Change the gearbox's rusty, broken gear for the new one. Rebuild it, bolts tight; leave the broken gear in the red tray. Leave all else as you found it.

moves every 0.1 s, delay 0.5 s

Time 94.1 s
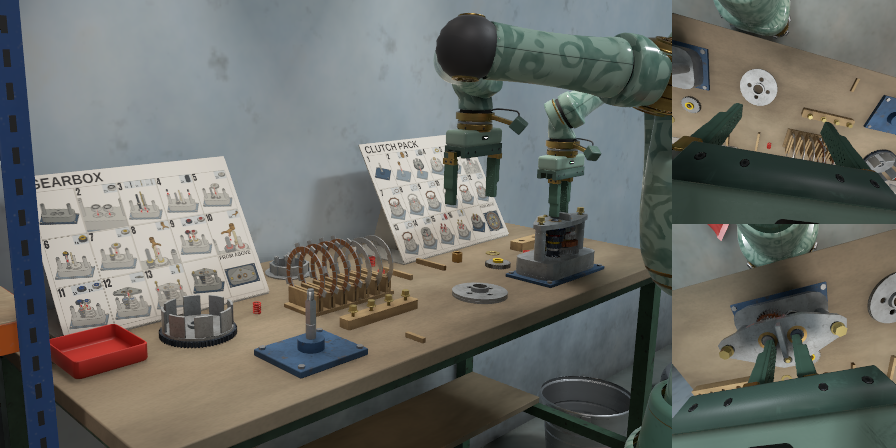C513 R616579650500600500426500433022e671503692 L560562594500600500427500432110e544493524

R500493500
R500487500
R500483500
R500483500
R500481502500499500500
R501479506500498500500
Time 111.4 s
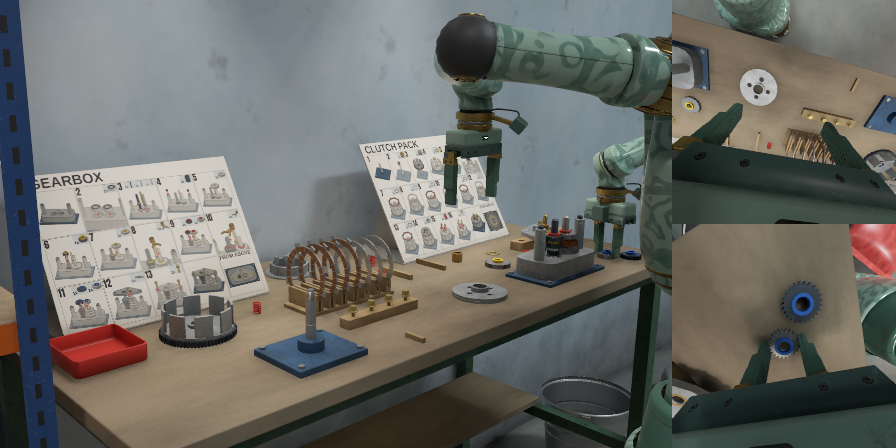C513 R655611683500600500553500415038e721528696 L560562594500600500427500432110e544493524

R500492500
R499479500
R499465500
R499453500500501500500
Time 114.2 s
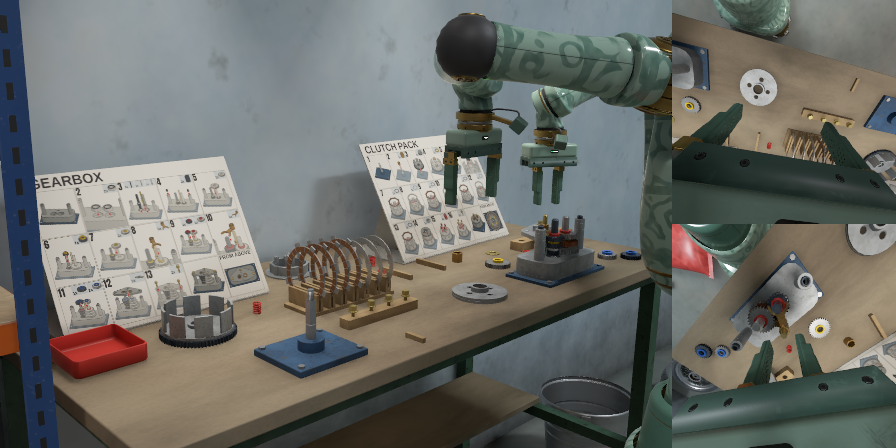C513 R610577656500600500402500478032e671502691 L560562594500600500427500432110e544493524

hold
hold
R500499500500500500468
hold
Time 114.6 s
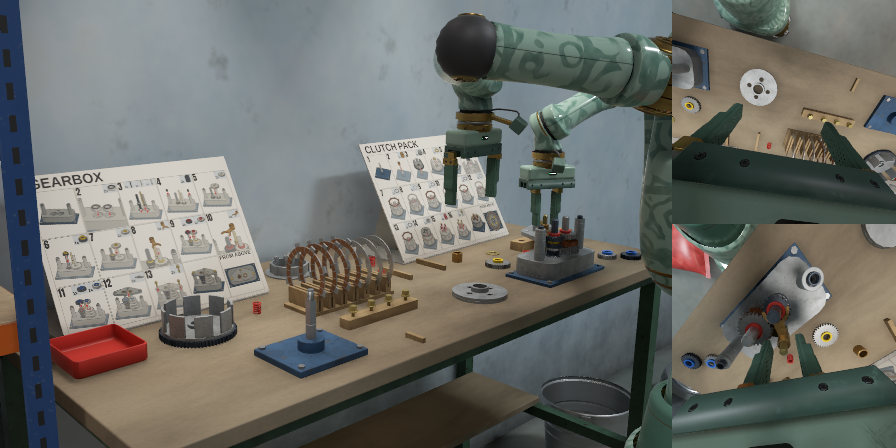C513 R610588657500600500402500478032e670510691 L560562594500600500427500432110e544493524

hold
hold
hold
hold
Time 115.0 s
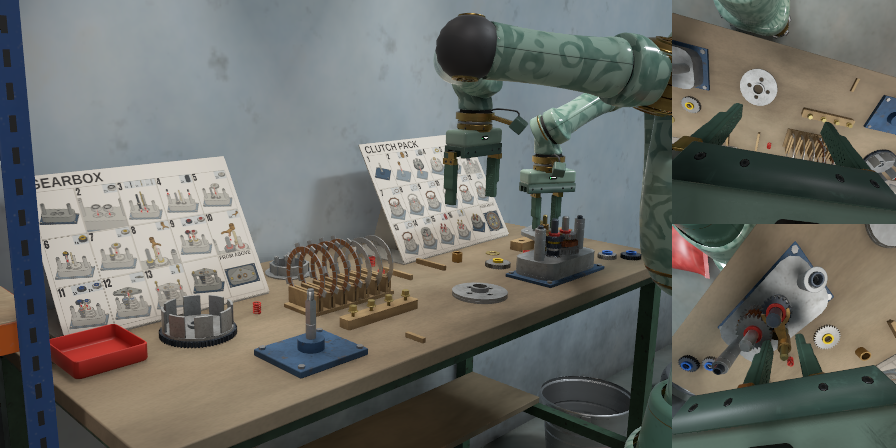C513 R610588657500600500402500478017e670510691 L560562594500600500427500432110e544493524

R500488500
R501477501
R502469502500498500500
R504468507500495500500
R513477522500484500500e523493511
R523489538500472500500
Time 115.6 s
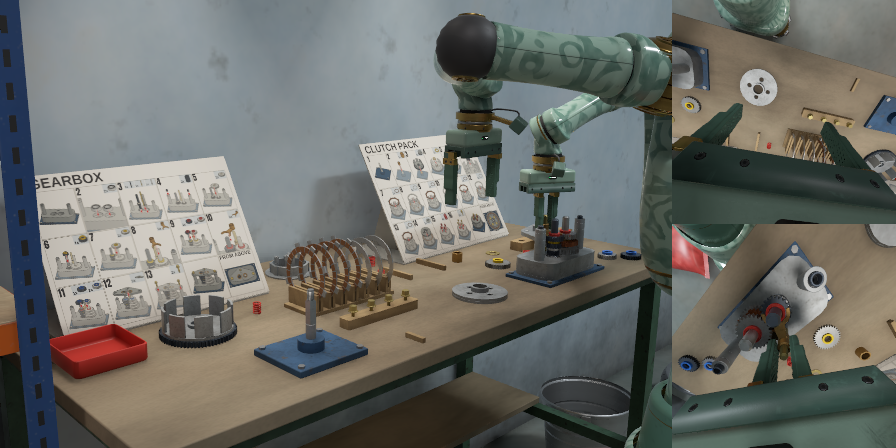C513 R610585657500600500403500478017e670509691 L559562594500600500427500432110e544493524

R529497546499466500500
R530500547500465500500
R529504546501466500500
R528509545501466500500 L500500499
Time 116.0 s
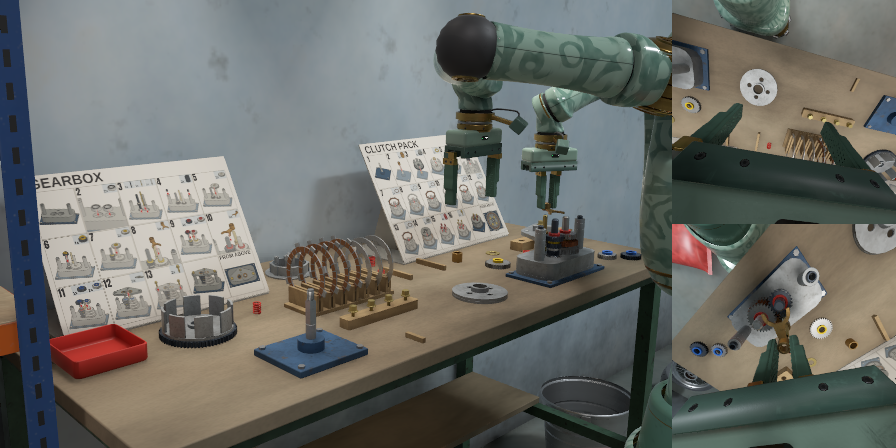C513 R613574661500600501406500467017e675502694 L559562594500600500427500432110e544493524

R526520541500469500500
R522530535500474500500
R515540525501482500500
R509546514501489500500
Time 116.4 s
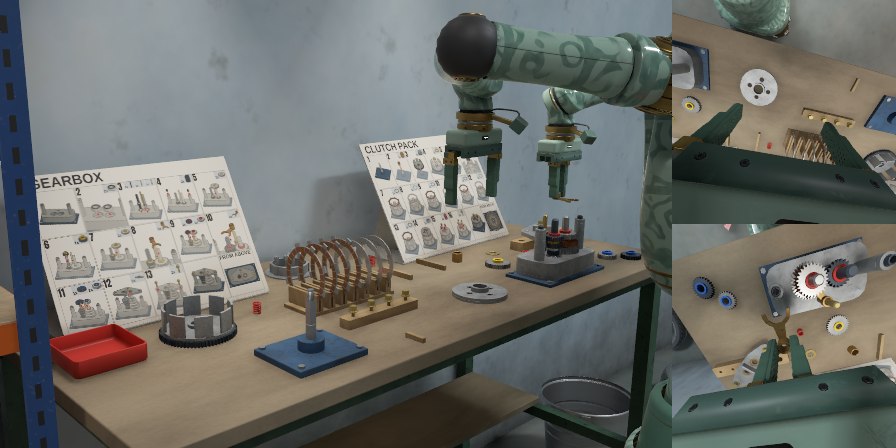C513 R626575683500600500438500422017e694506699 L560562594500600500427500432110e544493524

R505548505501494501500
R502546501
R500536499
R499525498
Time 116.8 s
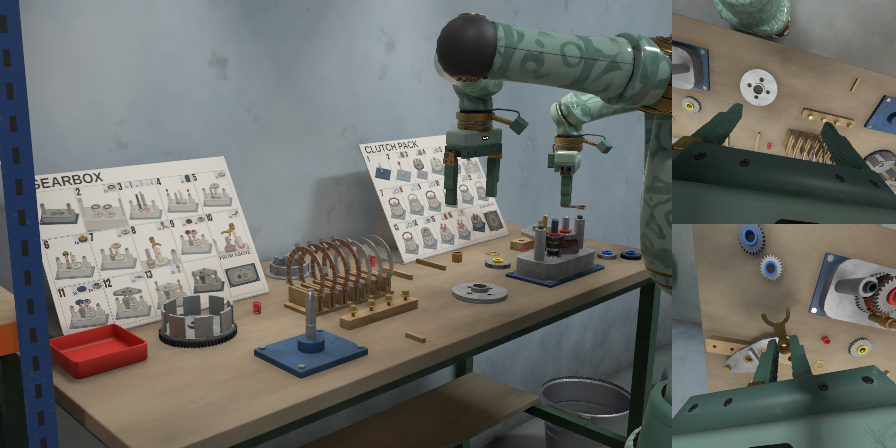C513 R633586696500600499466499406017e704515700 L560562594500600500427500432110e544493524

R499517498
R500513499
R500507499
hold
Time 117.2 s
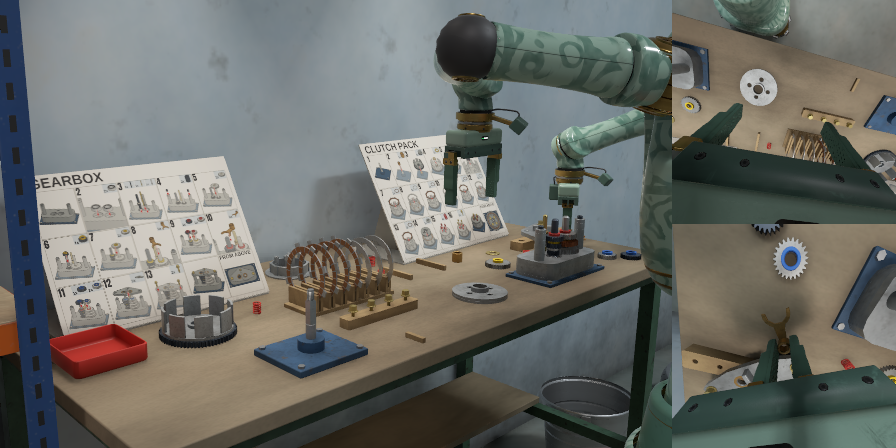C513 R635605698500600500471500404017e703525698 L560562594500600500427500432110e544493524

hold
R500501499499500500515
hold
hold
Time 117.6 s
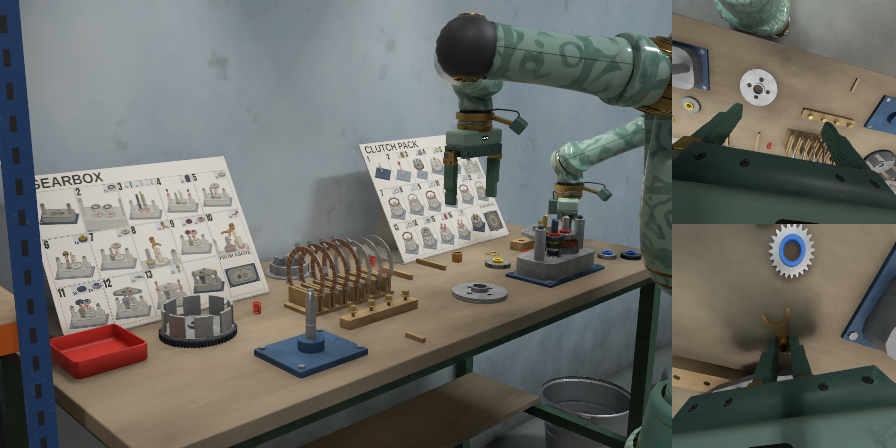C513 R635611697500600500471500404017e702528697 L560562594500600500427500432110e544493524

hold
R500497500
R500486500
R499472500
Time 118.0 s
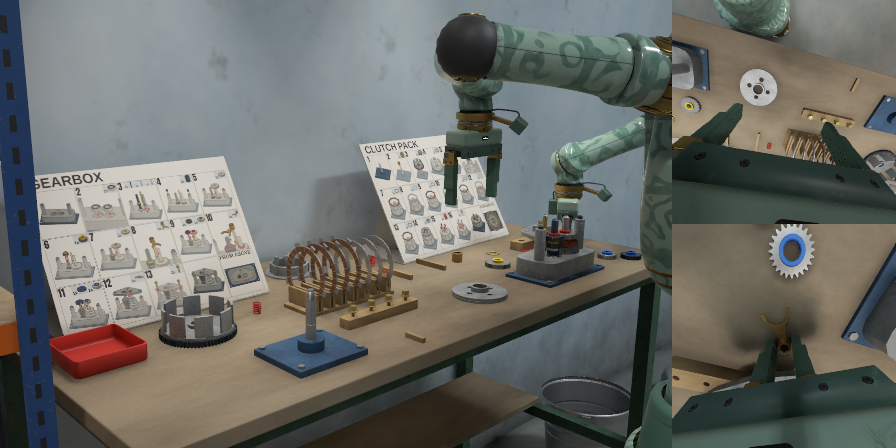C513 R635611697500600500471500404032e702529696 L560562594500600500427500432110e544493524

R499458500
R499450499500499500500
R498447494500496499500
R495449487500491499500
R489455475500482500500
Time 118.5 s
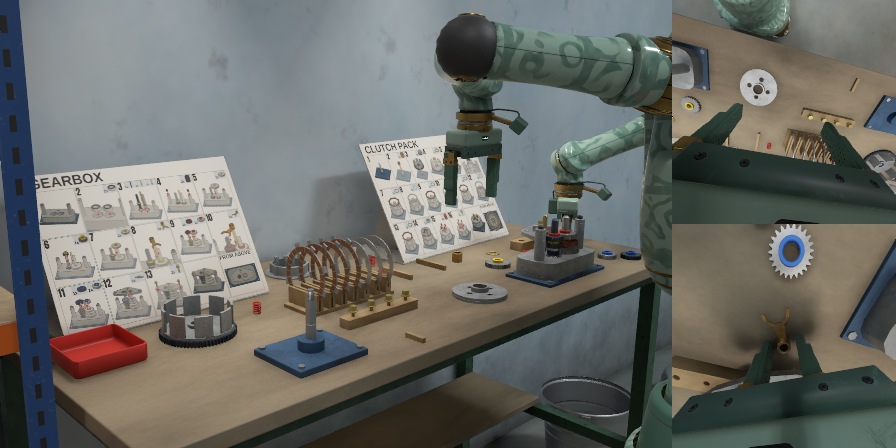C513 R634605697499600500471499404032e703526697 L560562594500600500427500432110e544493524

R484464463500474500518
R480477454500468499500
R477488449499464499500
R476494446499462500500
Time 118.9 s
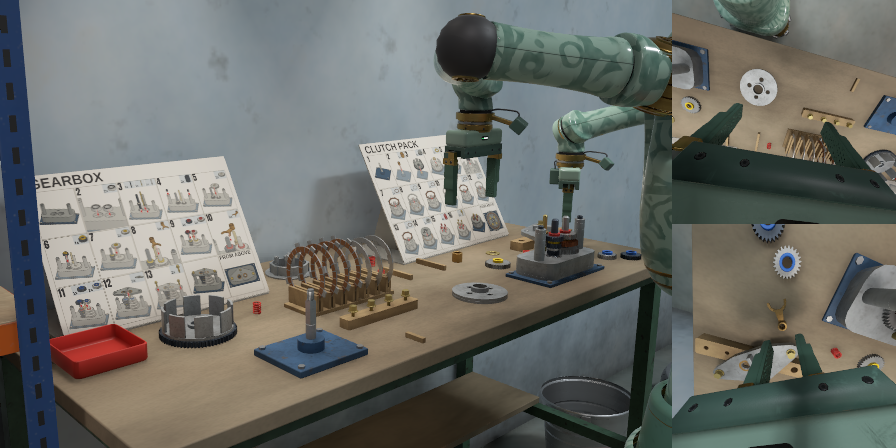C513 R633584695499600500477500403032e705515700 L560562594500600500427500432110e544493524

R477497445499462501500
R478499446500463501500
R479499449500465501500
R483499460499471500500
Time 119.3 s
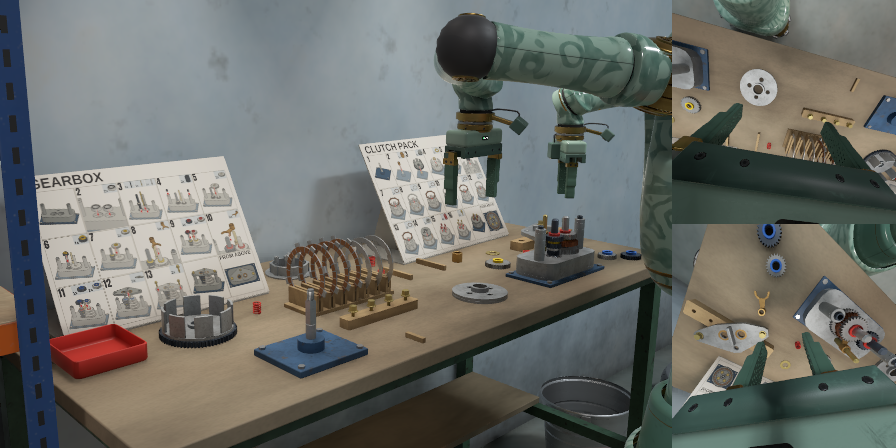C513 R627574679500600500514500401050e694511699 L560562594500600500427500432110e544493524

R488499472499480500500
R494499485499490501500
R498500495500497501500
hold
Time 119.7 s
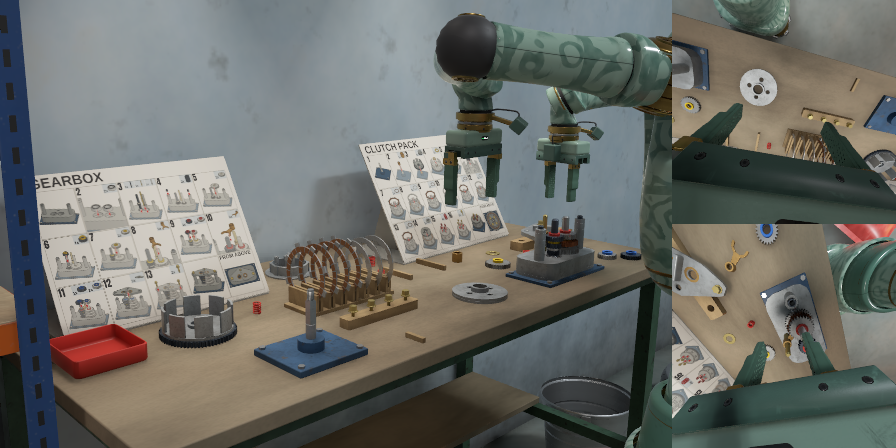C513 R616573654500600501569501428050e677513694 L560562594500600500427500432110e544493524

hold
R501499500
hold
R501506500
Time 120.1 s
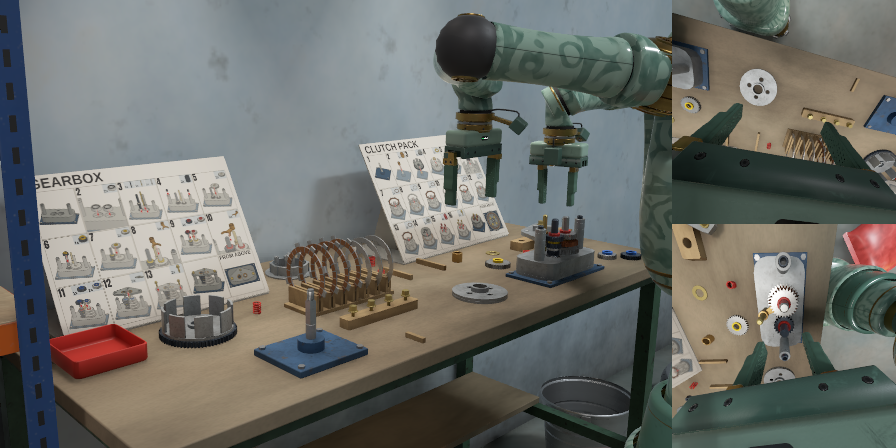C513 R613572646500600500582500442050e670514690 L559562594500600500427500432110e544493524

R500518499
R500529499
R501534499
R501532499
R501525499
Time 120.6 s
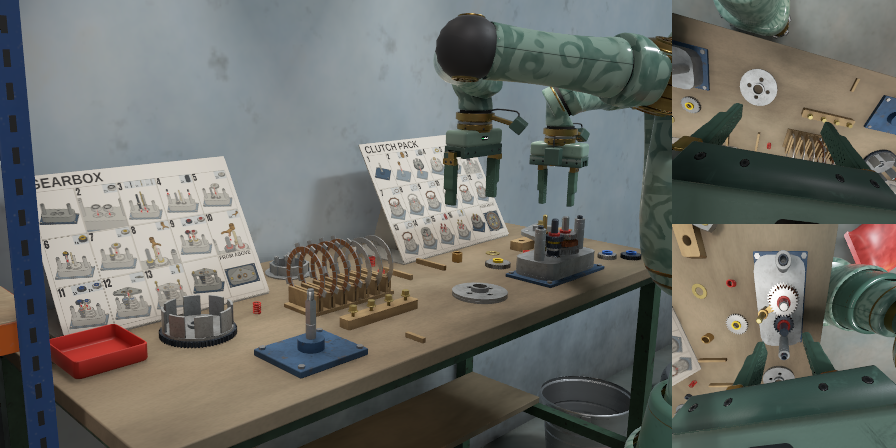C513 R613573646500600500582500442050e670515690 L560562594500600500427500432110e544493524

R501515499
hold
hold
R500499500
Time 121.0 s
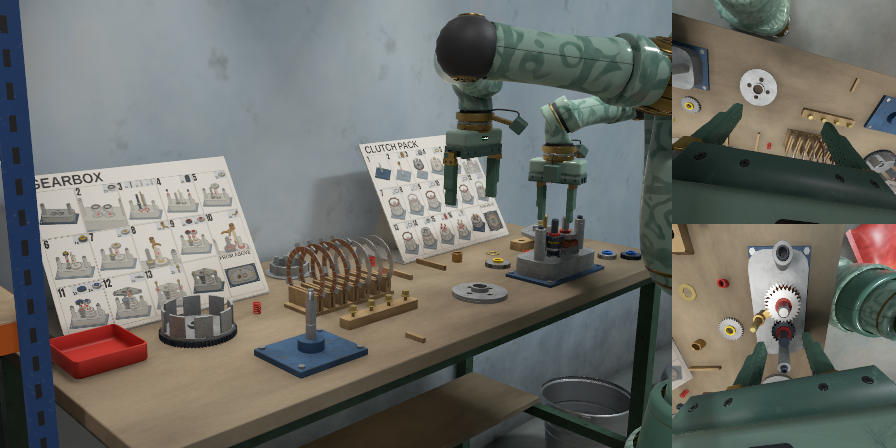C513 R613585646500600500582500442050e671524688 L559562594500600500427500432110e544493524

R500500500500500500460
R500500500500500500460
R500499500500500500460
R501499499500500500490
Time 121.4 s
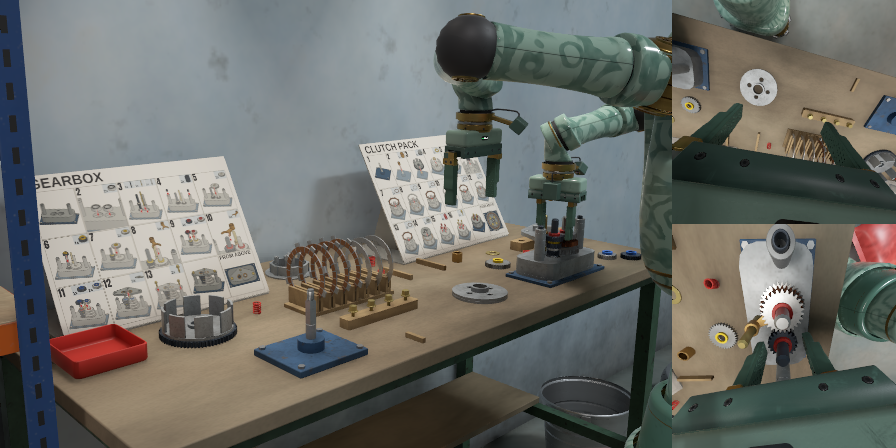C513 R613591646500600500582500442050e672527688 L560562594500600500427500432110e544493524

R501499499500500500490
R501500500500500500490
R500500500
hold
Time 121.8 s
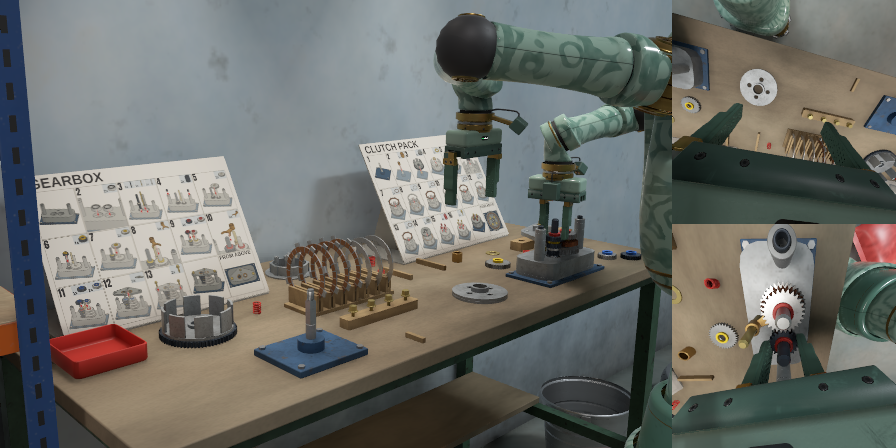C513 R613591646500600500582500442035e671527688 L559562594500600500427500432110e544493524

hold
hold
hold
hold
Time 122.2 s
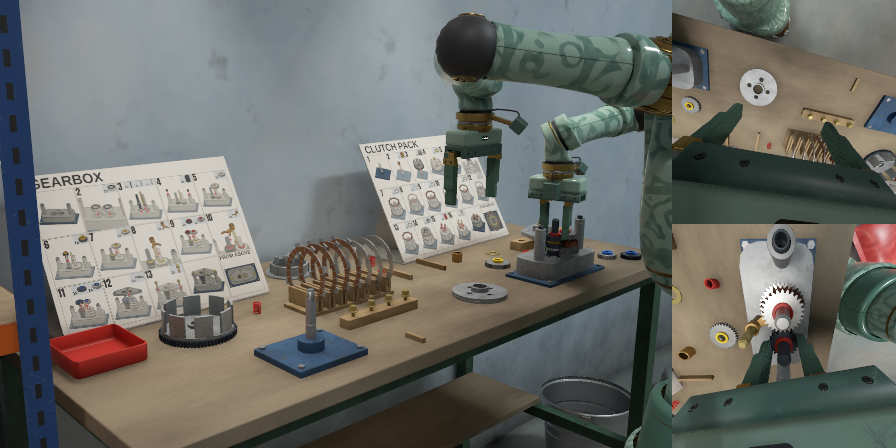C513 R613591646500600500582500442035e672527688 L560562594500600500427500432110e544493524

R501488500
R501476500
R500468500
R501467502
R509472515
R519480528e527489515
R527489539
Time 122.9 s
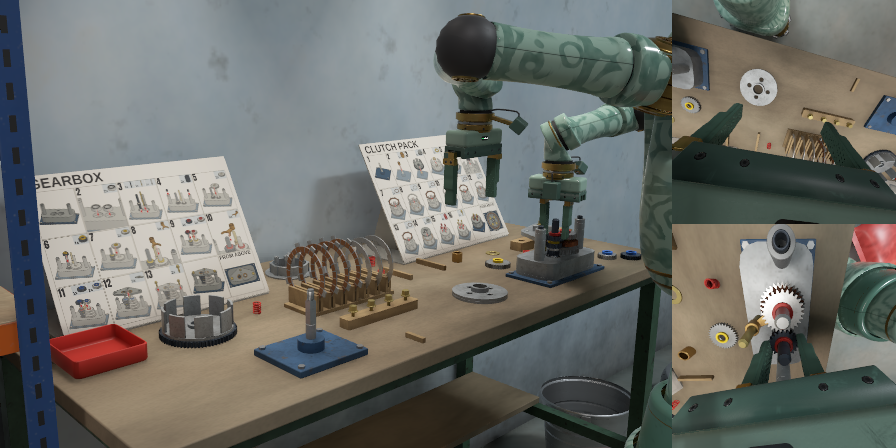C513 R613586646500600500582500442035e671523689 L559562594500600500427500432110e544493524

R531497544
R532504546
R531509544
R528518540
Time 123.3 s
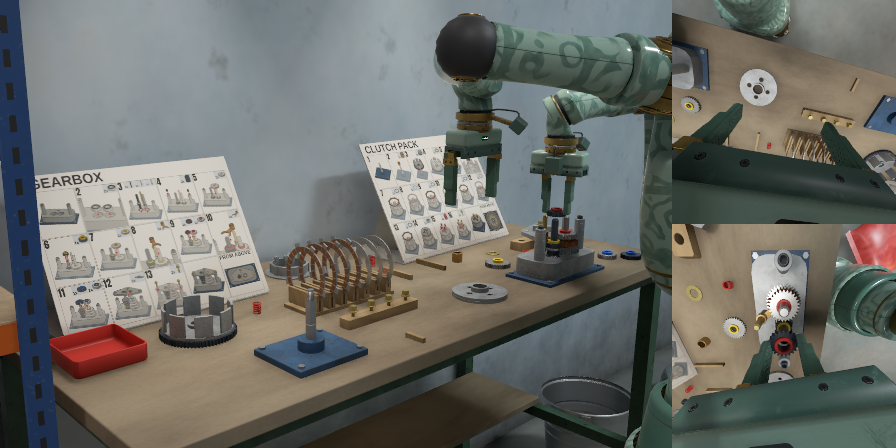C513 R617574652499600500582500442035e677516693 L559562594500600500427500432110e544493524

R524529535
R518539525
R511545515501500500500
R505548506
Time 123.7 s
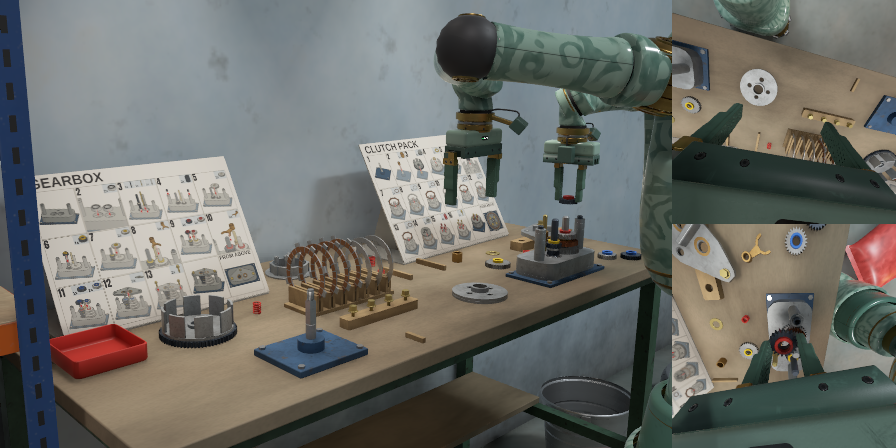C513 R629575671500600499582500442035e697516699 L560562594500600500427500432110e544493524

R502546501
R500536499
R500526498
R500518499
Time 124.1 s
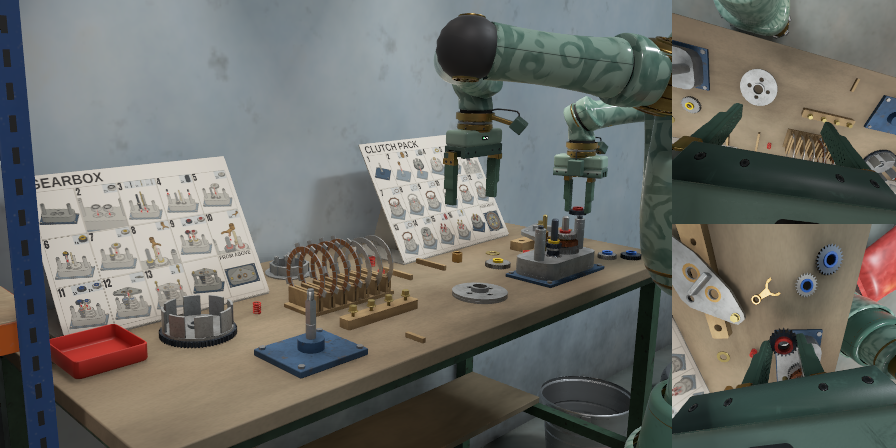C513 R637588682500600499582499442035e707524698 L560562594500600500427500432110e544493524

R500512499
R500506499
hold
hold
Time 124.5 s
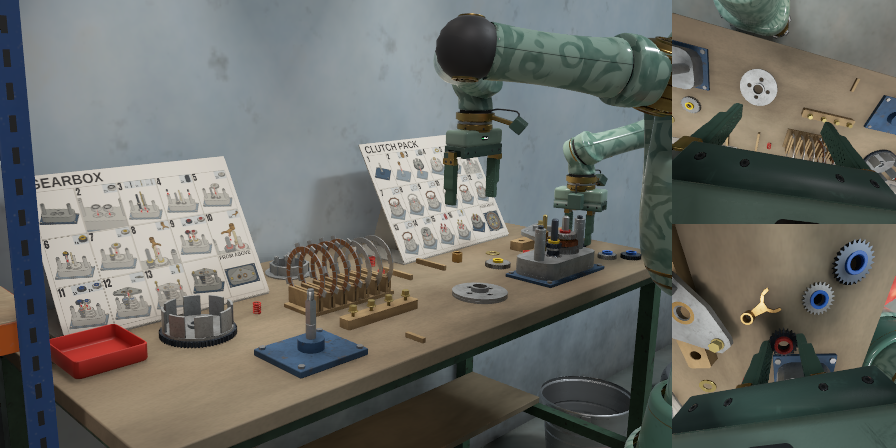C513 R637607683500600500582500442035e707533695 L560562594500600500427500432110e544493524

R500500499500500500515
hold
hold
hold
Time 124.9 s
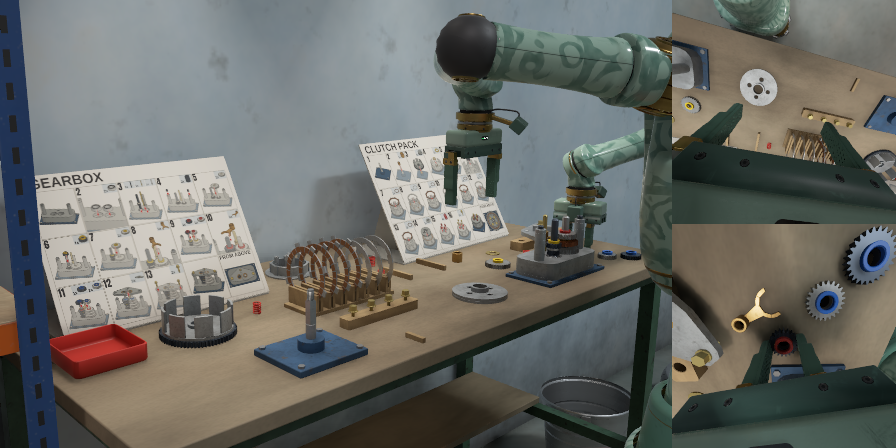C513 R637611683500600500582500442035e706535694 L560562594500600500427500432110e544493524

R500497500
R500488500
R500476500
R500464500
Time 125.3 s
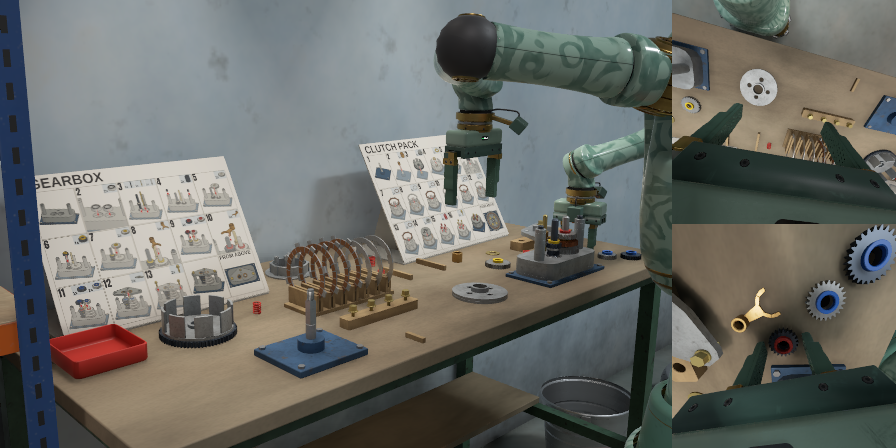C513 R637611683500600500582500442050e706535694 L560562594500600500427500432110e544493524

R499456500
R498452497500501500500
R495452493500503499500
R491456485500506499500
R486462476499509499510
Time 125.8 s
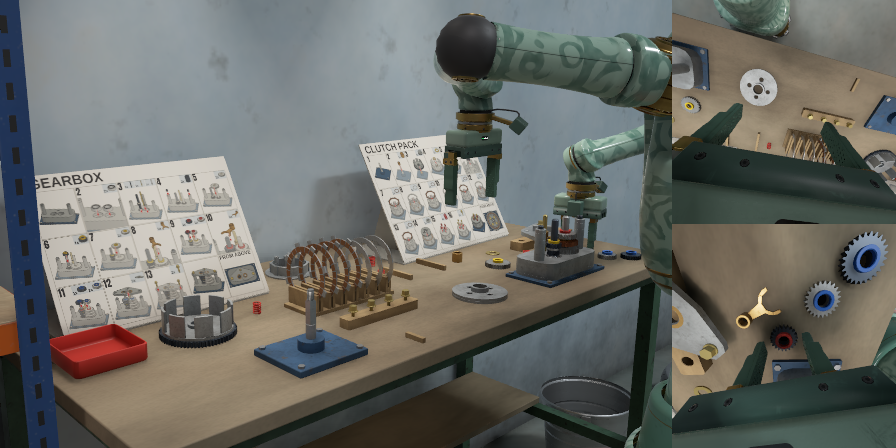C513 R637604683500600500582500442050e707530696 L560562594500600500427500432110e544493524

R481471466499513500500
R477480459500516500500
R476489456500516499500
R477495458499516499500
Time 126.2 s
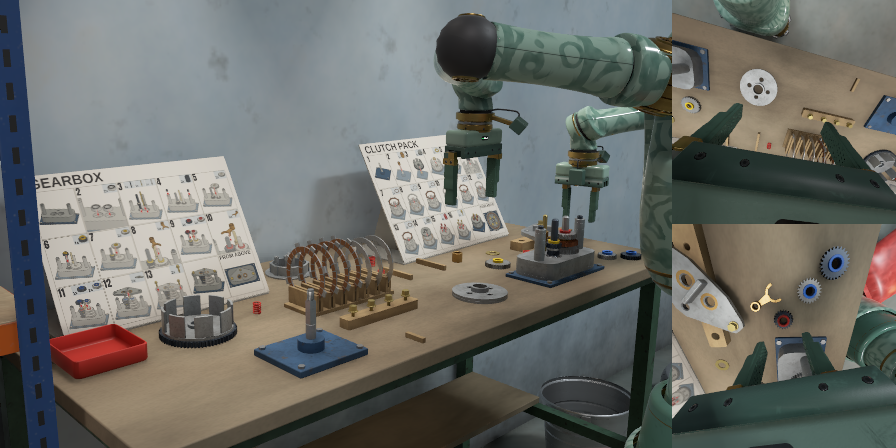C513 R636584681500600501580501440050e705520699 L560562594500600500427500432110e544493524

R482498467499513500500
R488499477500509500500
R494499488
hold
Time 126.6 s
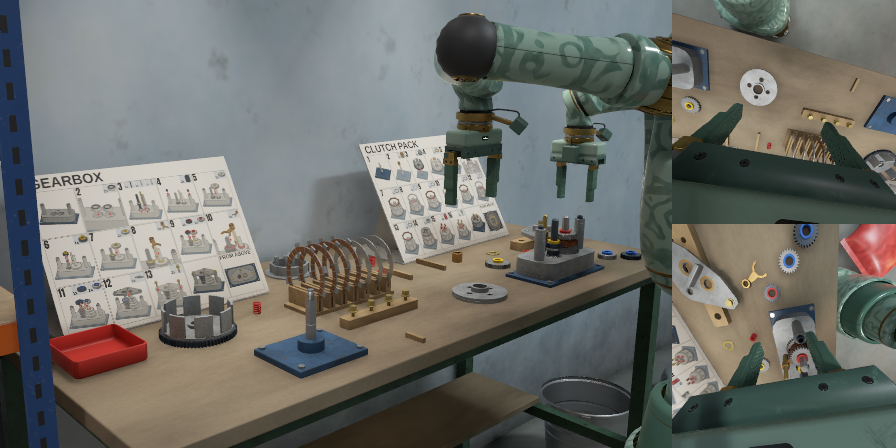C513 R626573663500600501564500423060e690513698 L560562594500600500427500432110e544493524

R500500500499500501500
hold
hold
R500512500
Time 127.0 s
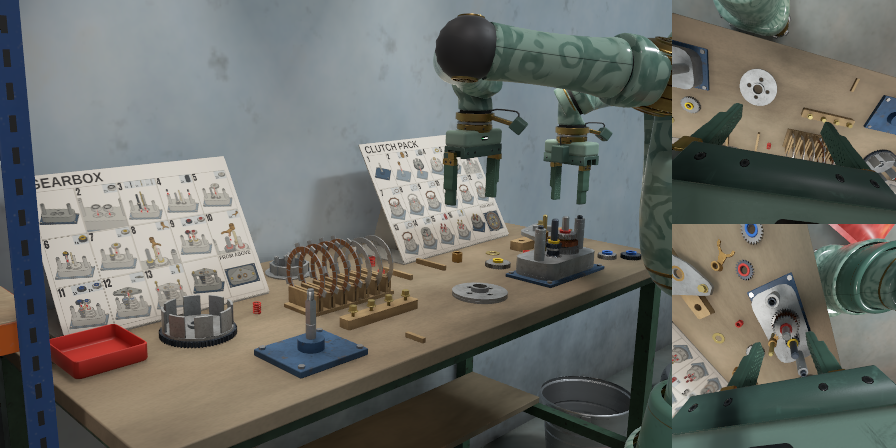C513 R621573653501600501553500415060e679511695 L560562594500600500427500432110e544493524

R500525500
R501533500
R501534499
R501528499e502523495
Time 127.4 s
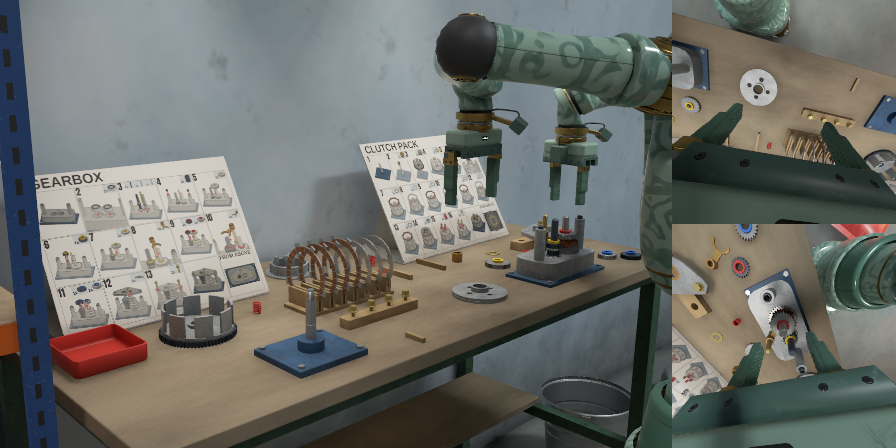C513 R621573653500600500553500415060e680512695 L560562594500600500427500432110e544493524

R501519500
R501510500
hold
hold
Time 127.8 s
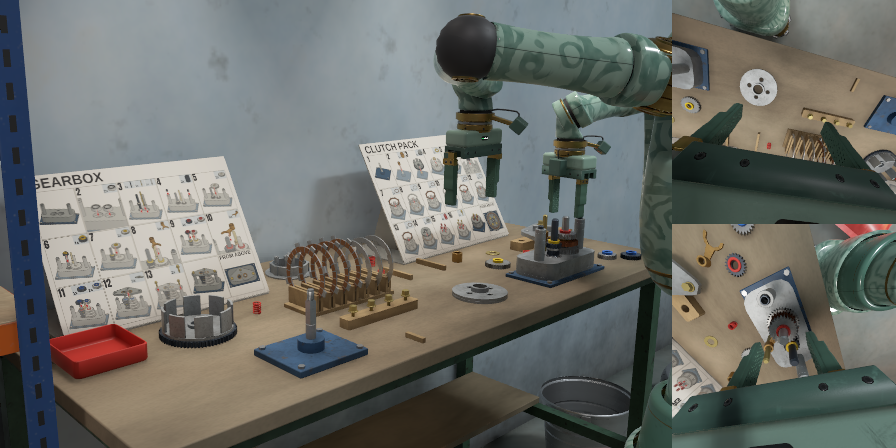C513 R621583653500600500553500415060e680520694 L560562594500600500427500432110e544493524

R500499500500500500460
R500499500500500500460
R500499500500500500460
R501500499500500500490
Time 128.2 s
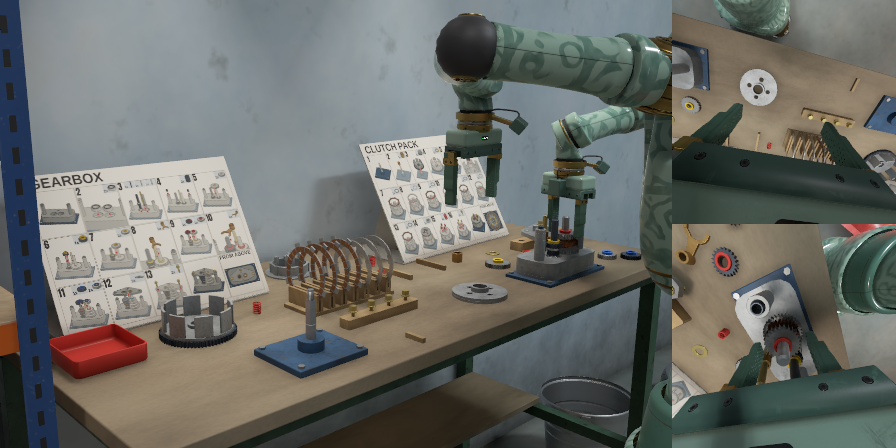C513 R621591653500600500553500415060e681525693 L560562594500600500427500432110e544493524

R501500499500500500490
R501500499500500500490
hold
hold
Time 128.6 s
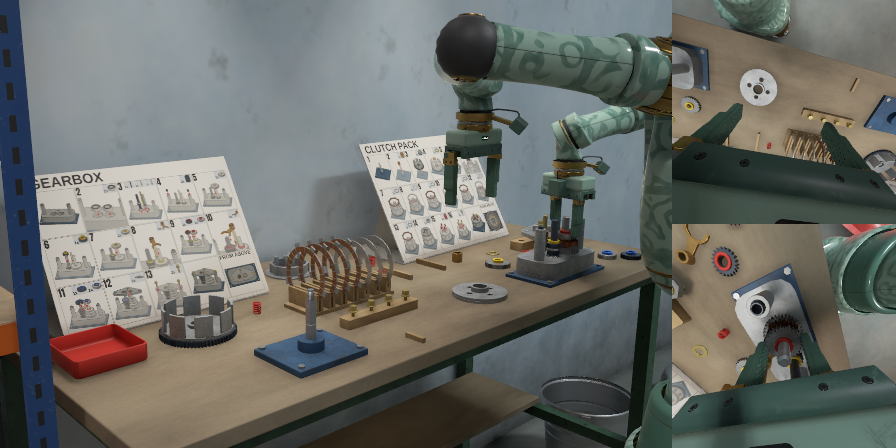C513 R621591653500600500553500415045e681525693 L560562594500600500427500432110e544493524

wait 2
R500488499
R500476499
R500467500
R503466502
R516472509
R531481517
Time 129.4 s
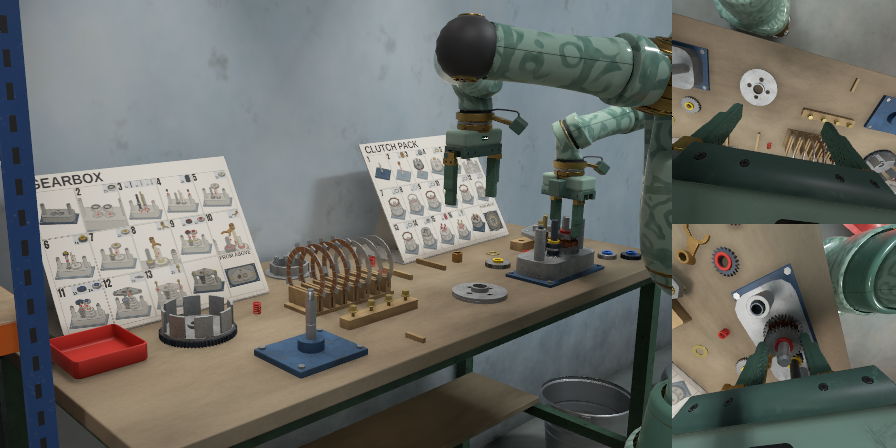C513 R621590653500600500553500415045e680524693 L560562594500600500427500432110e544493524

R543492523
R547503525
R545517523
R539528520
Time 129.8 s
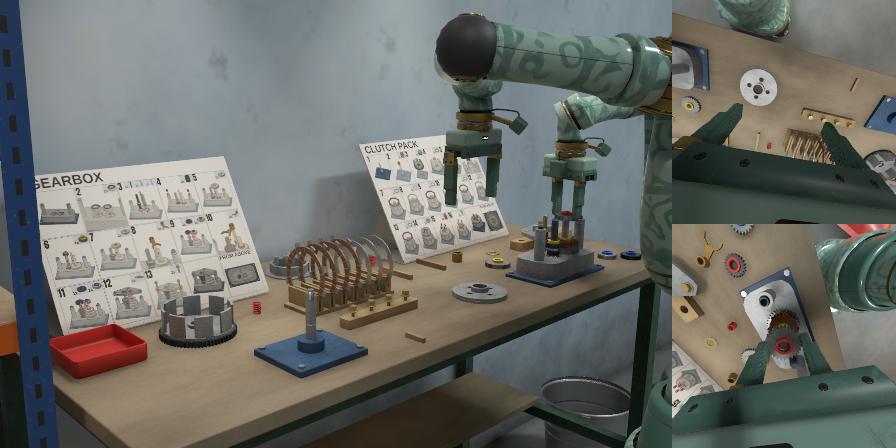C513 R623576654500600500553500415045e683514696 L559562594500600500427500432110e544493524

R529539515
R519545510
R510548504
R504547501
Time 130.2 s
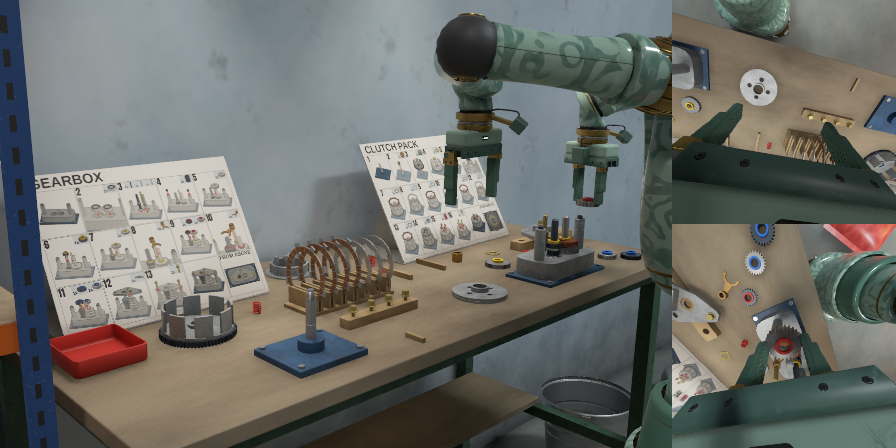C513 R641577664499600499553500415045e705514700 L560562594500600500427500432110e544493524

R501538499
R500527499
R500517499
R500512500
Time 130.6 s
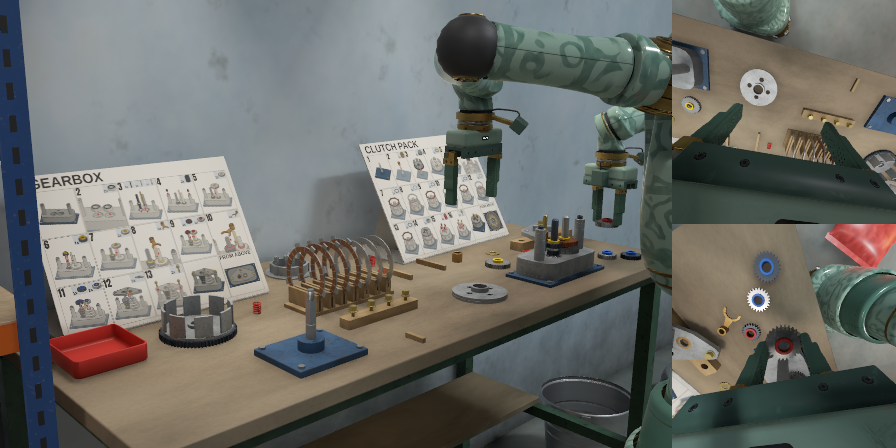C513 R650593669500600499553499415045e715524698 L560562594500600500427500432110e544493524

R500506500
hold
hold
R500500499500500500515
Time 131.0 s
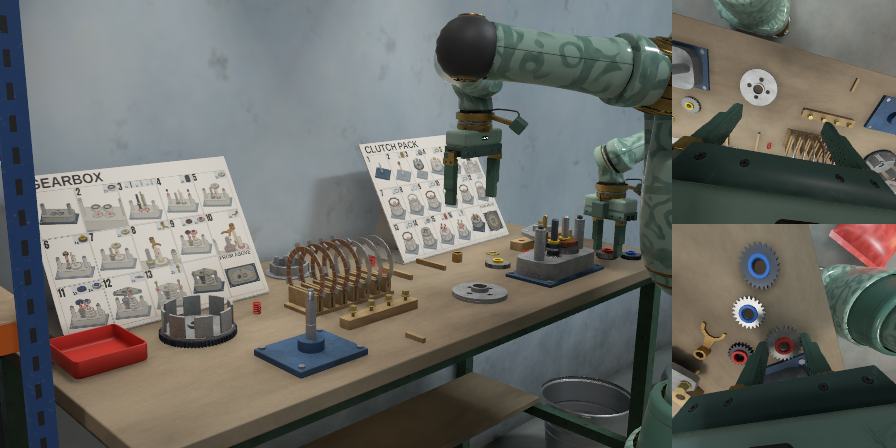C513 R650609669500600499553499415045e714531696 L560562594500600500427500432110e544493524

hold
hold
hold
R500497500
